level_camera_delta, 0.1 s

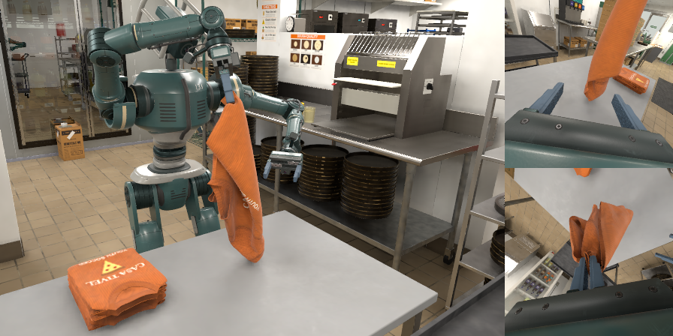R -54 165 1043, 23 91 -35, -2 37 93, 6. L 103 453 1264, -26 26 -93, -96 0 27, 90. Base. Camera 675, 1 32 95, 100 -2 0

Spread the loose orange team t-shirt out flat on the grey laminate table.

R500499498507516495502 L500500500 B500500500
